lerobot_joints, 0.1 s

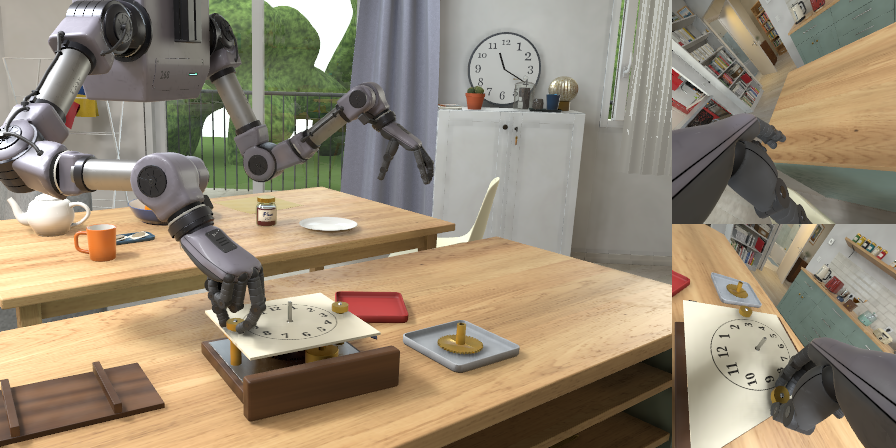R joints 0 51 93 45 -56 9, 488 -559 943, -1 -1 -100, 100 -9 -1, 17, tips 14 30 124, 22 63 125, 5 61 125, -11 40 58, -27 38 54. L joints 20 2 109 2 -93 1, 550 279 1026, 0 0 -100, -100 0 0, 96, tips 15 12 123, 26 -105 124, 5 -106 125, -16 -106 122, -40 -102 103. Torso joints 537. Base. Camera 889 -1375 1301, -29 93 -23, 95 30 2
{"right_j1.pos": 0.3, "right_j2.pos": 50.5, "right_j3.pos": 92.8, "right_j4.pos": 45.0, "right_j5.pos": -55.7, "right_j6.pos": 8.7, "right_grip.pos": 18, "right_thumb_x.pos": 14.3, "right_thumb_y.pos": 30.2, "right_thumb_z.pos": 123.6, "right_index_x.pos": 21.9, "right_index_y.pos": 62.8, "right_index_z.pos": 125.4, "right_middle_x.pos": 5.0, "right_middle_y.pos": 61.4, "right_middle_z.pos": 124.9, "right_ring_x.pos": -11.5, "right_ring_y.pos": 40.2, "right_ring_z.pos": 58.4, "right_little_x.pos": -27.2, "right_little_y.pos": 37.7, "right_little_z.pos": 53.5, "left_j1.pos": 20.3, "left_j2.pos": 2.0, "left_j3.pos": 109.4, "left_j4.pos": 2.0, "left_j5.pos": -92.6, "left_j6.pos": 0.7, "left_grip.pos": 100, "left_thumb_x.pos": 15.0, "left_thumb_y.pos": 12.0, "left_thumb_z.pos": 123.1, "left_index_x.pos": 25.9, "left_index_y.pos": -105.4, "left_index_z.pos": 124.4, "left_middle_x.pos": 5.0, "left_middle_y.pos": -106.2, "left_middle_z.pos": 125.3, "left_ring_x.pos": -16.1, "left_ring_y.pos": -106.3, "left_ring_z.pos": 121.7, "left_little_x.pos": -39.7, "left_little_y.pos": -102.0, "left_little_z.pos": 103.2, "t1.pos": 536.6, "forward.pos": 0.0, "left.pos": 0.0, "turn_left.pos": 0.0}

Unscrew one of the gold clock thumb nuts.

{"right_j1.pos": 6.3, "right_j2.pos": 53.4, "right_j3.pos": 84.3, "right_j4.pos": 69.7, "right_j5.pos": -59.9, "right_j6.pos": -28.2, "right_grip.pos": 2, "right_thumb_x.pos": 16.9, "right_thumb_y.pos": 50.2, "right_thumb_z.pos": 116.7, "right_index_x.pos": 20.8, "right_index_y.pos": 49.5, "right_index_z.pos": 121.3, "right_middle_x.pos": 5.0, "right_middle_y.pos": 52.4, "right_middle_z.pos": 120.9, "right_ring_x.pos": -11.5, "right_ring_y.pos": 41.2, "right_ring_z.pos": 56.8, "right_little_x.pos": -27.1, "right_little_y.pos": 38.1, "right_little_z.pos": 52.8, "left_j1.pos": 20.2, "left_j2.pos": 2.1, "left_j3.pos": 109.4, "left_j4.pos": 2.0, "left_j5.pos": -92.7, "left_j6.pos": 0.7, "left_grip.pos": 100, "left_thumb_x.pos": 15.0, "left_thumb_y.pos": 12.0, "left_thumb_z.pos": 123.1, "left_index_x.pos": 25.9, "left_index_y.pos": -105.4, "left_index_z.pos": 124.4, "left_middle_x.pos": 5.0, "left_middle_y.pos": -106.2, "left_middle_z.pos": 125.3, "left_ring_x.pos": -16.1, "left_ring_y.pos": -106.3, "left_ring_z.pos": 121.7, "left_little_x.pos": -39.7, "left_little_y.pos": -102.0, "left_little_z.pos": 103.2, "t1.pos": 536.5, "forward.pos": 0.0, "left.pos": 0.0, "turn_left.pos": 0.0}
